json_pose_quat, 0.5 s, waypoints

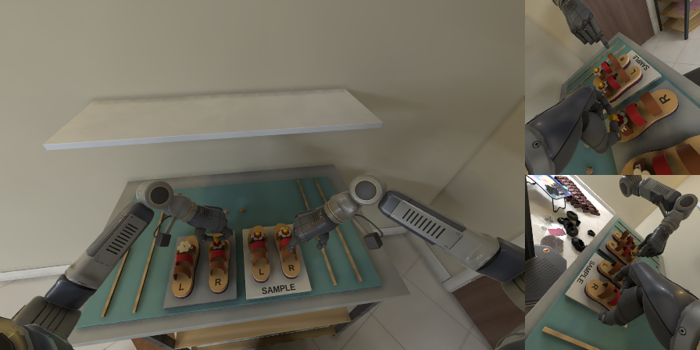R 399 -100 139, 0 0 -100, -17 99 0, 43, tips 15 7 125, 15 87 125, 7 43 74, -10 40 66, -22 39 59. L 431 160 101, 0 0 -100, -18 98 0, 4, tips 18 -33 106, 19 -59 108, 7 -45 63, -10 -42 56, -22 -42 51. Base. Camera 116 4 669, 73 4 -68, 5 -100 0
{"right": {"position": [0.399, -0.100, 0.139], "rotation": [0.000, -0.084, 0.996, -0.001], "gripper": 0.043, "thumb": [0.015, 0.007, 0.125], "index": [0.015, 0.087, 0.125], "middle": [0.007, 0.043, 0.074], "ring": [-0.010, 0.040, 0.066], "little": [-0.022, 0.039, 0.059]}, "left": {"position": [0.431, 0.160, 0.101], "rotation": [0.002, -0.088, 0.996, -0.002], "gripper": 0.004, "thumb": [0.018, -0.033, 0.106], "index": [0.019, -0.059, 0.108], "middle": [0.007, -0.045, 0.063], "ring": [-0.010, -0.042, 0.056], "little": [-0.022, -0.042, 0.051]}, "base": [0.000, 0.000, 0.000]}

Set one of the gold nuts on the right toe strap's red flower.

{"right": {"little": [-0.021, 0.039, 0.059]}, "left": {"position": [0.433, 0.159, 0.097], "rotation": [0.000, -0.088, 0.996, -0.002], "gripper": 0.000, "thumb": [0.019, -0.035, 0.104], "index": [0.019, -0.055, 0.106], "little": [-0.021, -0.042, 0.051]}}
